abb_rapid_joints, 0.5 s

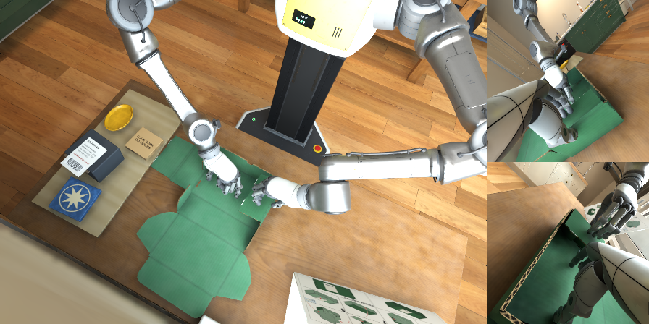R joints 77 45 -119 101 6 -8 59, 570 -58 16, 18 -1 -98, 16 99 2, 63, tips 10 -4 133, 15 104 135, 7 47 80, -11 43 72. L joints 73 56 -94 110 108 -20 -49, 574 90 89, 14 -18 -97, 6 98 -17, 30, tips 15 -27 134, 24 -73 135, 6 -73 135, -11 -69 131. Torso joints 752. Base. Camera 952 109 989, -45 -14 -88, -44 89 9
T_ROB_R: MoveAbsJ [76.8,45.0,-119.0,101.0,5.7,-8.5,59.2], vmax, fine, tool0;
T_ROB_R: g_MoveTo 62.7;
T_ROB_R: Set_thumb [9.8,-3.8,133.1];
T_ROB_R: Set_index [15.2,103.6,134.9];
T_ROB_R: Set_middle [7.1,46.6,80.2];
T_ROB_R: Set_ring [-10.8,43.0,71.6];
T_ROB_L: MoveAbsJ [73.4,56.1,-94.4,109.8,108.0,-20.0,-48.7], vmax, fine, tool0;
T_ROB_L: g_MoveTo 29.9;
T_ROB_L: Set_thumb [14.6,-26.6,134.3];
T_ROB_L: Set_index [24.3,-72.8,134.9];
T_ROB_L: Set_middle [6.5,-72.7,134.7];
T_ROB_L: Set_ring [-10.9,-68.9,131.2];
Set_torso [751.7];
Set_base [0.0,0.0,0.0];

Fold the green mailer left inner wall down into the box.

T_ROB_R: MoveAbsJ [74.8,44.7,-118.1,99.3,5.4,-7.8,58.9], vmax, fine, tool0;
T_ROB_R: g_MoveTo 47.4;
T_ROB_R: Set_thumb [9.8,2.3,134.4];
T_ROB_R: Set_index [16.2,101.1,135.7];
T_ROB_R: Set_middle [7.1,46.8,79.6];
T_ROB_R: Set_ring [-10.8,43.0,70.6];
T_ROB_L: MoveAbsJ [62.6,56.9,-80.4,106.1,119.3,-25.9,-63.7], vmax, fine, tool0;
T_ROB_L: g_MoveTo 14.6;
T_ROB_L: Set_thumb [15.5,-31.9,133.5];
T_ROB_L: Set_index [24.3,-71.4,134.7];
T_ROB_L: Set_ring [-10.9,-68.8,131.2];
Set_torso [750.0];
Set_base [0.2,0.1,0.0];
